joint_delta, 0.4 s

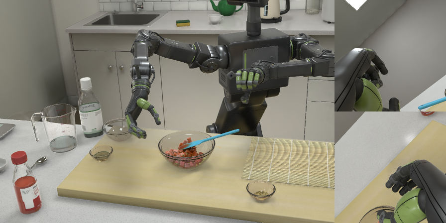R joints -25 118 13 72 -69 34 -79, 592 -581 181, 77 42 -48, 24 -89 -40, 42, tips 15 18 124, 21 75 125, 4 75 125, -12 75 121, -28 78 109. L joints 93 -6 -87 83 -4 -53 85, 551 -267 222, 74 -46 -49, -35 36 -86, 29, tips 16 -17 107, 16 -77 108, 7 -44 74, -10 -40 66, -21 -40 59. Torso joints 420. Camera 1818 -751 779, -90 17 -41, 21 97 -7

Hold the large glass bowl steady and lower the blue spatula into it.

R556493481511489534500500t500500500i500500500m500500500r500499500l500500500 L511503493504502498509500t500500500i500500500m500500500r500500499l500500500
